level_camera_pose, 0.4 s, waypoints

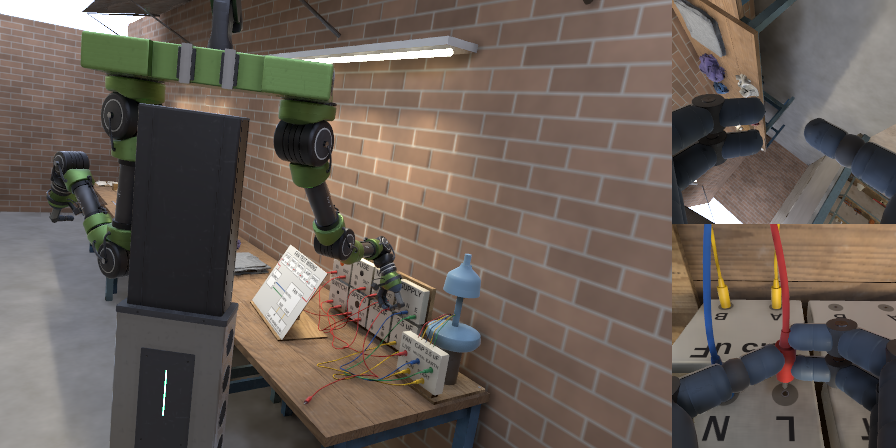R 285 629 1761, 14 99 9, -62 2 78, 2, tips 0 -9 125, 12 11 130, -12 11 130. L -791 390 1611, 4 66 75, -70 55 -45, 24, tips 0 21 130, 12 -20 131, -12 -20 130. Base. Camera 808, 2 19 98, 99 -13 0
R571657690514599509438502578002t500500500i500500500m500500500 L302597653504566575430555455024t500500500i500500500m500500500 B500500500

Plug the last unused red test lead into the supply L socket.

R574657692514599509438502578000t500517487i500484490m500483490 L302597653504566575430555455025t500499500
